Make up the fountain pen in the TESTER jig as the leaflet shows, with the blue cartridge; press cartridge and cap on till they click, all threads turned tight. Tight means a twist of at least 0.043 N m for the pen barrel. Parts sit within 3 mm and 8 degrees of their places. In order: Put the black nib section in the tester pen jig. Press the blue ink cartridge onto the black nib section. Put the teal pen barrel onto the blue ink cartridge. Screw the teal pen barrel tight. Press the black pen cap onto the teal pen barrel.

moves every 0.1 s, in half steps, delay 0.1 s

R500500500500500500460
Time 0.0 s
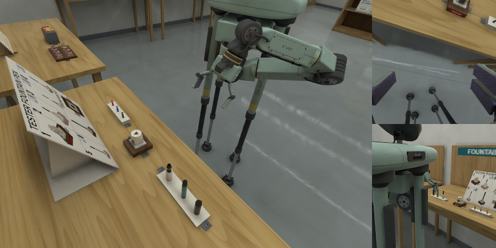C543 R528611400461591485423477560120e637586416

R495500487500500498460
R484500469499500496460
R471500443497500495460
R462500423496500493460
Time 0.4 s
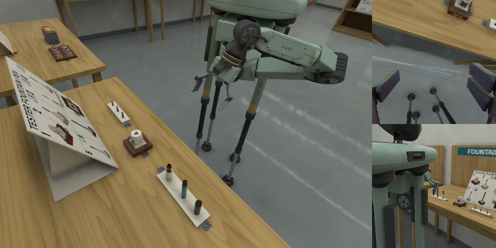C543 R526611396463592485423479560107e635584414

R454500408494500491460
R450502401494500491460
R447502398493500489465
R446502394491500490500e426488428
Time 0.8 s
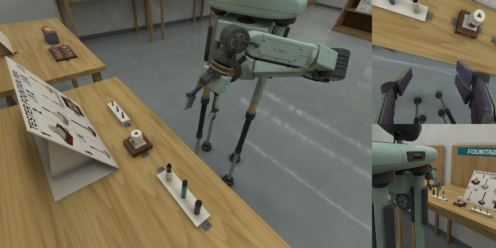C543 R517612377469593482422486561071e625575403

R447504396491500490500e425510424
R446508394492500492500
R450510399492500492500
R454510406492500492500e431512449
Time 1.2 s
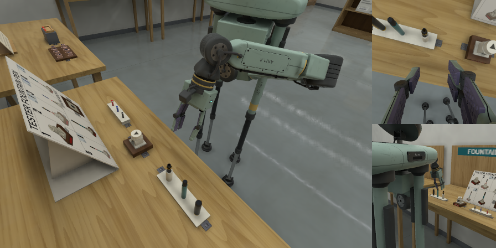C543 R506613355476595478421494561050e609574388

R462516425492500494500e443532453
R474522447495500495500e461528467
R486516470
R495506489
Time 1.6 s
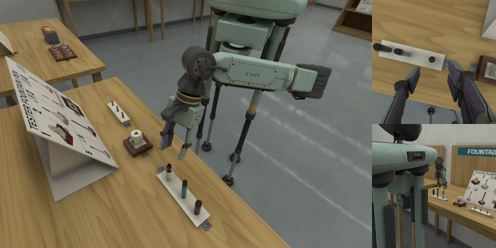C543 R499616341481595475421500562050e597578379

hold
R500500500
hold
hold
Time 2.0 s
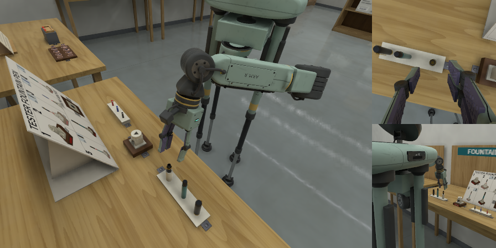C543 R498617341480595475421500561050e596578379

R495516489500500500479
R488534478
R488550478
R492552485
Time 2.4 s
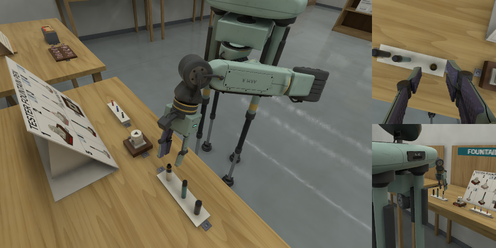C543 R497621338480595475421500561040e595580378

R497538495
R500522498
R500510500
hold
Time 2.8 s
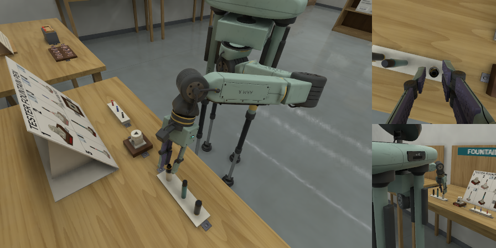C543 R496628336480595475421500561029e595583376

hold
R500498500500500500483
hold
hold
hold
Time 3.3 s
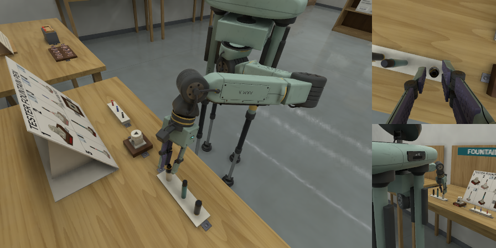C543 R496628336480595475421500561026e595584376

hold
hold
hold
hold
R500482500
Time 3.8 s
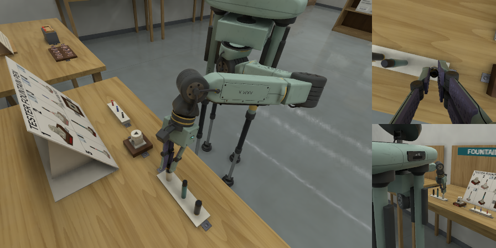C543 R496628336480595475421500561013e595584376

R500462500
R499448502
R494446508
R476450527
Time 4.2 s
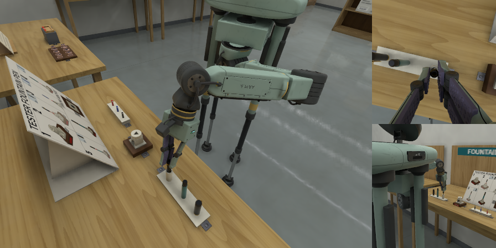C543 R496622337480595475421500562013e594581377

R453460551
R436470572e451474492
R425478581e437500479
R422486584e431504478
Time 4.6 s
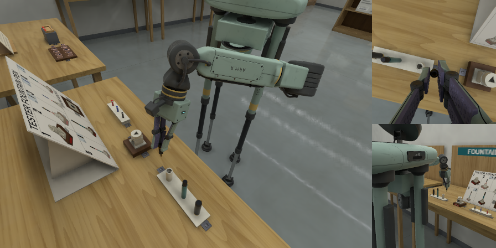C543 R488613346480595475421500561013e587575377

R422494584
R429500578
R436504572
R454512553e450510488
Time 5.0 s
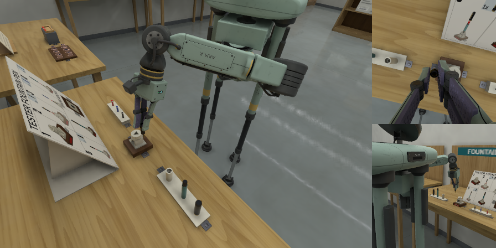C543 R472611363481595474421500561013e572573374

R470516536e461532483
R484514517e478530487
hold
hold
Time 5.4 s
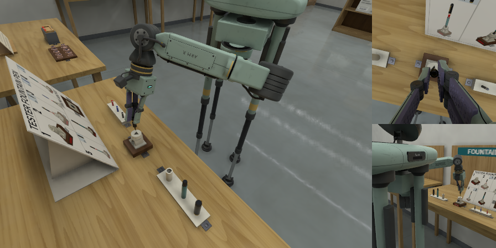C543 R465614371480595475421500561013e564576371

hold
R502516500
R504532499
R503540497
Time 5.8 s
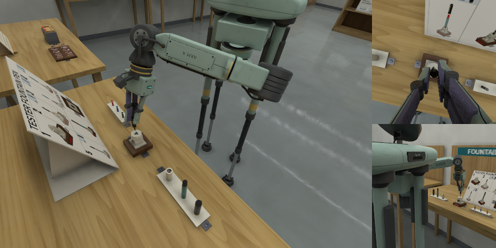C543 R465615371480595475421500561013e564577371

R502536500
R500528500
R500522500
R500520500
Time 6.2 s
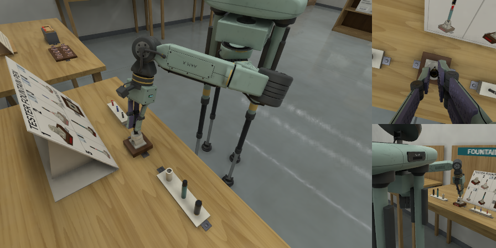C543 R465622371480595475421500561013e565580370

R500518500
R500510500
R500504500
hold
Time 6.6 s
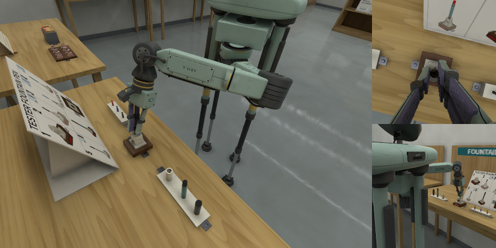C543 R465625371480595474421500561013e565581370

hold
R500504500500500500515
hold
hold
hold
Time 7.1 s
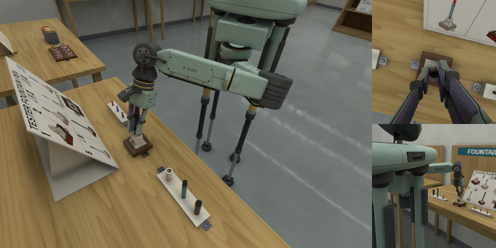C543 R465626371480595474421500561018e566581370

hold
hold
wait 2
R500478500500500500496
R499458504
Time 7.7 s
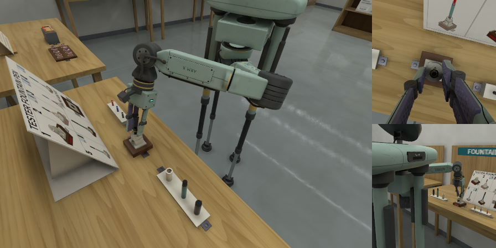C543 R465626371480595474421500561028e566581370

R486452520500504500500
R471462540500510500500
R454480563500516500500
R442498583500520500500
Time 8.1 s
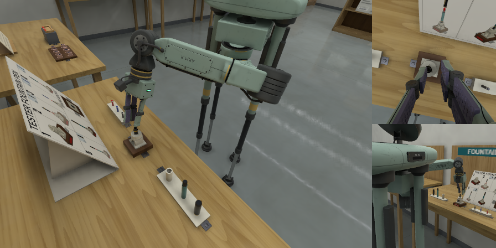C543 R463617375479595475423500564024e562577371

R436512590500522500500e424500503
R435518593500524500500e419504506
R436524590502524500500e420506510
R438528590502522500500e421506514
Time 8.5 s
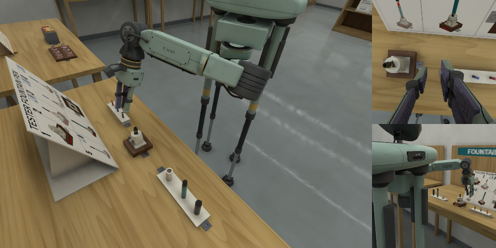C543 R450619393476595478434500575024e547576372

R442530583500520500500e427508514
R450532572500518502500
R465530550500514502500
R477528533500510502500
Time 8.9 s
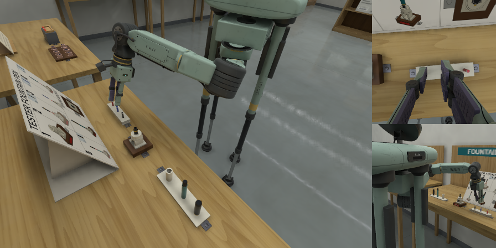C543 R438625410474595482445500584024e532577375

R489518515
hold
hold
hold
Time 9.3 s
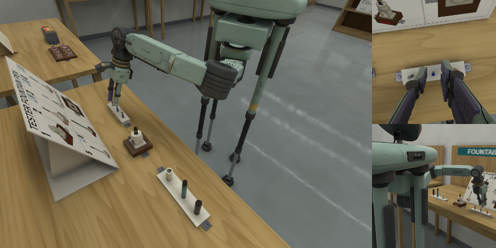C543 R435629414472595484449500586024e528579376

R500514500
R502528500
R502536500
R500530498
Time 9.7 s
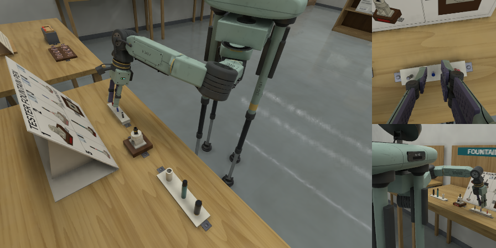C543 R435631414472595484449500586024e528580375

R500522500
R500514500
hold
hold
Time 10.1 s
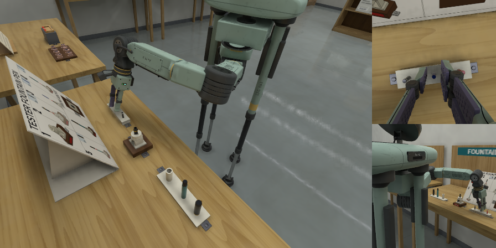C543 R435636414472595484449500586024e528582374

R500500500500500500476
hold
R500500500
hold
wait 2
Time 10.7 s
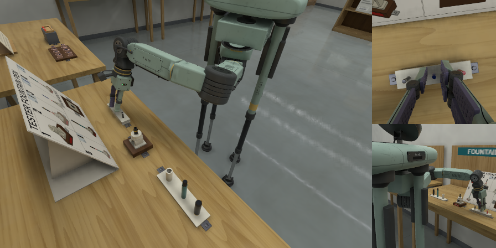C543 R435637414472595484449500586020e528582374

hold
hold
hold
hold
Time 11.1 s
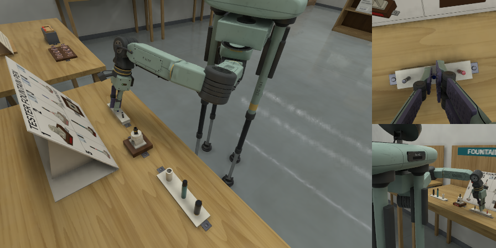C543 R435637414472595484449500586007e528582374

hold
hold
R500480500
R501458498
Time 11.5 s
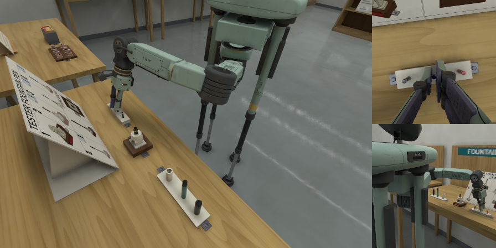C543 R435636414472595484449500586006e528582374

R512442483
R524440465
R539440441
R549446424
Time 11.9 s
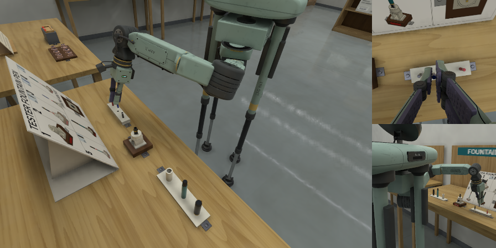C543 R439624409472595484449500586006e532578374

R556454412e578504482
R561460406
R563466406
R561470408500500498500
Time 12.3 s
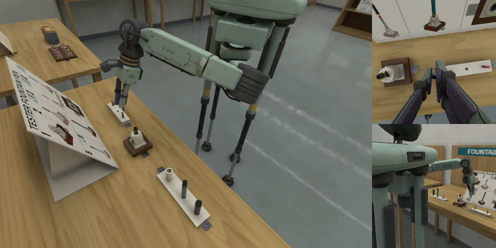C543 R451615391472595484449499586006e549578371

R557478414
R552488419
R539500441
R527508458
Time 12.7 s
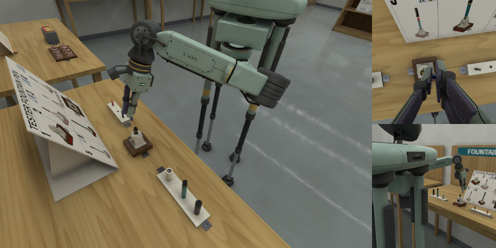C543 R462611374472595484449500586006e563580370

R513508478
hold
hold
hold
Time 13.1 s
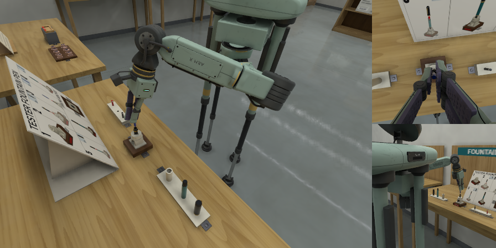C543 R465612370472595484449500586006e567582370

R500508502
R500516502
R500520500
R500520498
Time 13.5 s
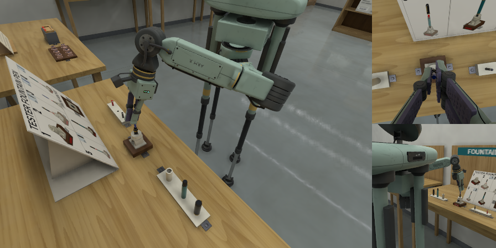C543 R465614370473595484449500586006e567582370

R500520498
R498522499
R498528499
R500532498
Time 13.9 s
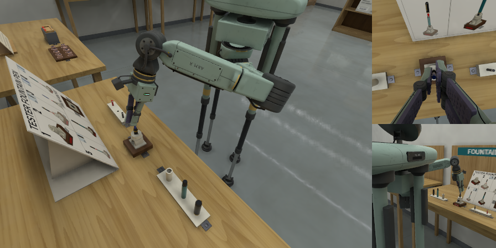C543 R464616370472595484449500586006e568583369

hold
R500522498
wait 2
R500512500
R500504500
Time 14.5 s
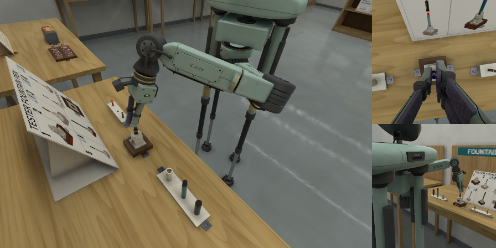C543 R464617370472594483449500586006e568584369

R500502500
R500502500502500500518
R500502500500500500500
hold
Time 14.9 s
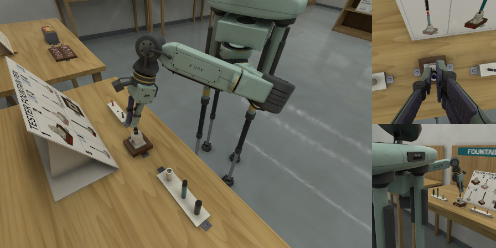C543 R464617370472595484449499586010e568584369

hold
hold
hold
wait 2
R500480500500500500506e494498500
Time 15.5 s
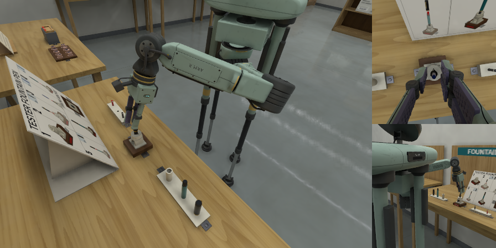C543 R464617370472595484449500586024e568584369

R503462497
R515458484501490498500
R530470465504480493500
R543480450506472492500
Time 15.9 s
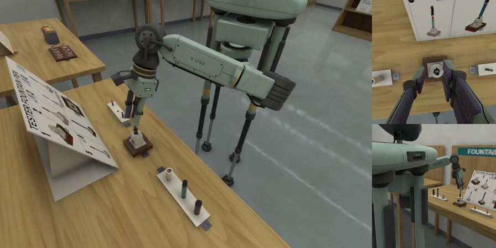C543 R466611368474595483445500584030e567582370

R551492442506466492500
R555500439508464492500
R555502439508464492500
R557504438508464492500
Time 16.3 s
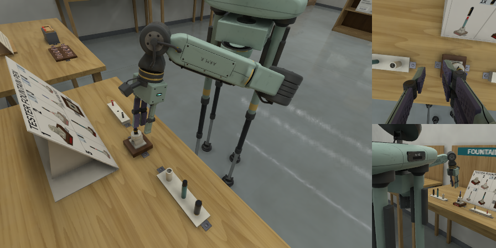C543 R477609356484597484427499569030e572579371

R555506441508466492500
R555508439508464492500
R553510439509464494500
R553512439509464496500
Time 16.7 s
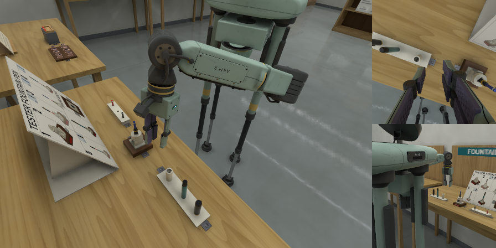C543 R488610343493599487412500548030e576578372

R553514441511466495500
R553516441511464495500
R551516442509464496500
R546518447508468498500
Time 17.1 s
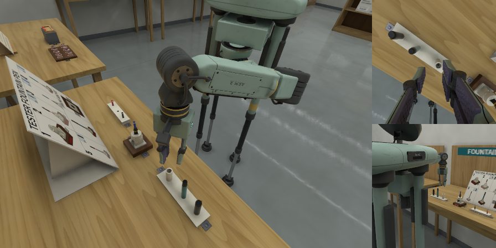C543 R499613331498600494403500524030e578579372

R542520454508472498500
R531520467506480499500
R519518479504486499500
R509514487
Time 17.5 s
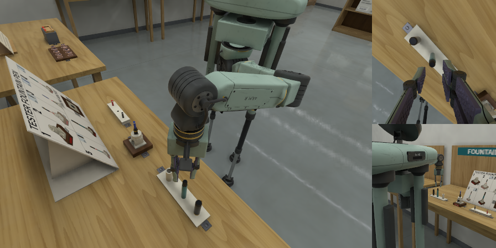C543 R507617322500600500400500506030e579580372

hold
hold
hold
hold
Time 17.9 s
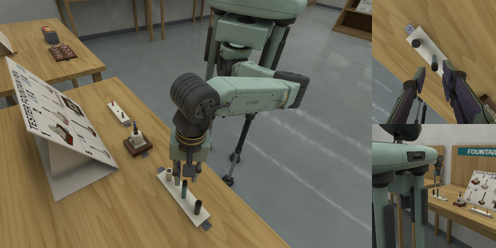C543 R508618321500600500400500504030e579581372

R498520500e503518495
R499542502
R500556500
R500554500
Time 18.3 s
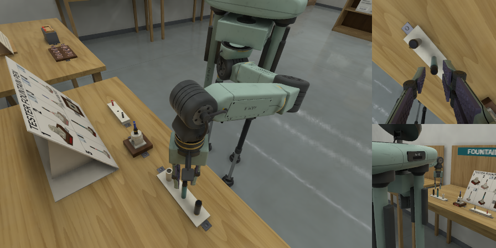C543 R508624321500600500400500504030e580584371

R500538500
R500524500
R500510500
hold
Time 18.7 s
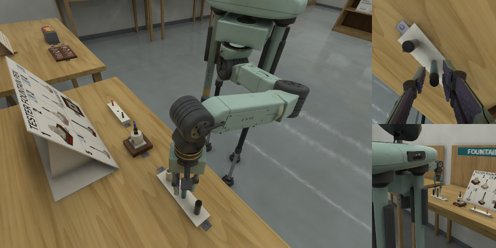C543 R508631321500600500400500504030e581588370

hold
R500500500500500500482
hold
hold
hold
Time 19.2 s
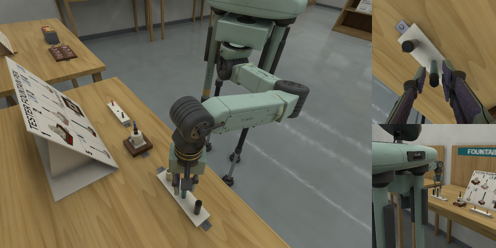C543 R508631321500600500400500504026e581589370

hold
hold
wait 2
R500480500
R500460500
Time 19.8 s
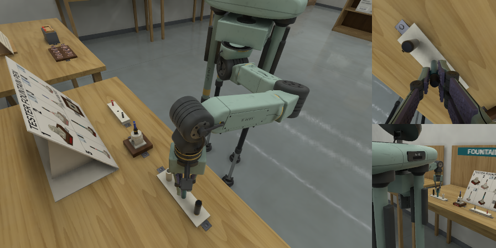C543 R508631321500600500400500504014e581589370

R500446500
R497442503
R484438518
R466436537
